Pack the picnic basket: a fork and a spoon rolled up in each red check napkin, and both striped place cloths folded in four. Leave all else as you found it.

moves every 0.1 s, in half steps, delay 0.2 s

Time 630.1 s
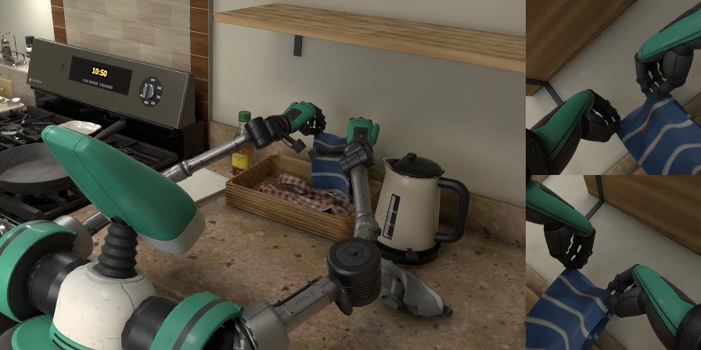C525 R567631588518559579511419558000t523543623i525558626m505556624r488551621l473554609e549643455 L544628602551560562453579462000t515457623i521444625m504444625r487449621l473448609e433654540

R489510484496500503500e509496482 L489510484496500503500
R489512484495500503500e508498480 L489510484495500503500
R489508484e507496486 L491508486
R493508487496498501500e506498489 L493506487496500501500
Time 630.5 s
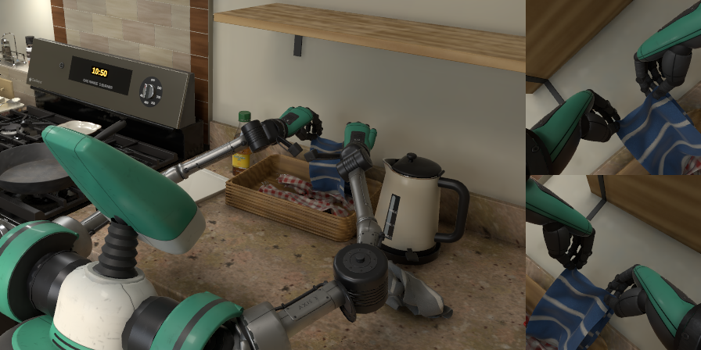C525 R565633585517561577512421560000t522543623i525558626m505556624r488551621l473554609e551643451 L541631598549563560451577459000t515457623i521444625m504444625r487449621l473448609e430656542

R494504491 L494504491
R495506495498500500500 L497504495498500502500
hold
L500498498
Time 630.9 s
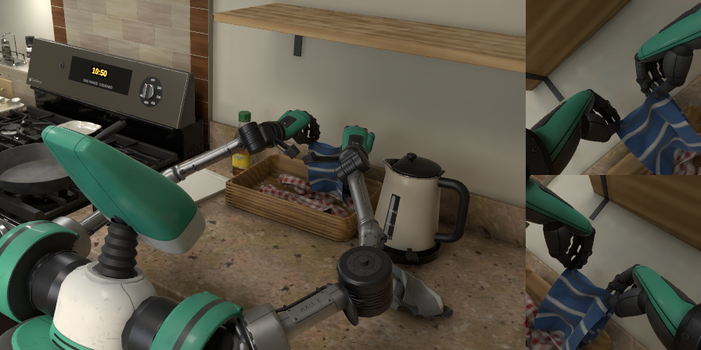C525 R563635583515563576512423562000t522543623i525558626m505556624r488551621l473554609e552643449 L540633596549565558450575457000t515457623i521444625m504444625r487449621l473448609e428657543

R500498498
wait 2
R500500498 L497500496
R497502495498500500500 L497502495498500500500
R494504491496500503500 L494504491
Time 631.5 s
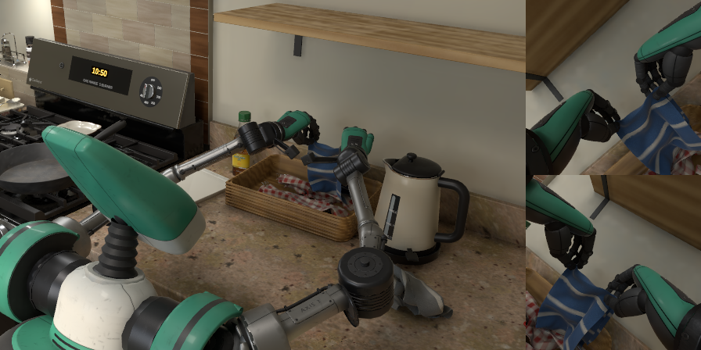C525 R563635582516564576513423562000t522543623i525558626m505556624r488551621l473554609e552643448 L540633595548566558450575457000t515457623i521444625m504444625r487449621l473448609e428657543

R491506487496500503500 L491506487496500501500
R489510484496500503500 L489510484495500503500
R488512482495498503500 L488512482495498503500
R490512480495498503500 L488512482495498503500
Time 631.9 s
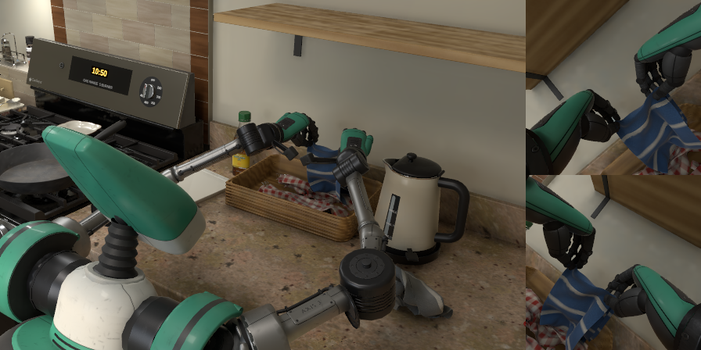C525 R562636581515565574514424564000t522543623i525558626m505556624r488551621l473554609e553643447 L539634594548567557449574456000t515457623i521444625m504444625r487449621l473448609e426658544

R488512480495500503500 L488512480495500503500
R488514482493500504500 L488512482493500504500
R487514484492498502500 L488512482493500504500
R489514484492498502500 L490514484493500504500
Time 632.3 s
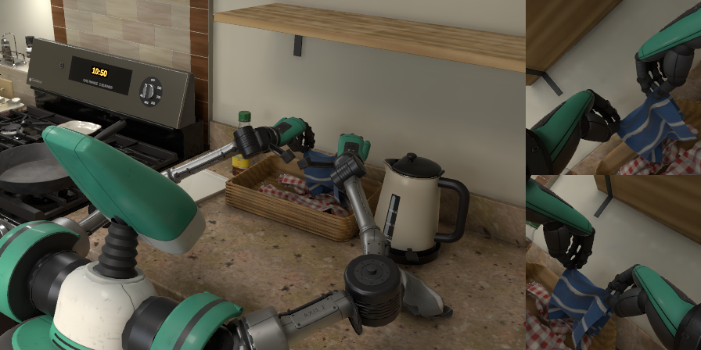C525 R559639577513568572515427566000t522543623i525558626m505556624r488551621l473554609e555644443 L536637590546570555448571453000t515457623i521444625m504444625r487449621l473448609e424660545

R490514482493498504500 L490516484493498504500
R490514484493498504500 L490516484493498504500
R489514484493498504500 L488516482493498504500
R491516486493500504500 L489516484493498504500
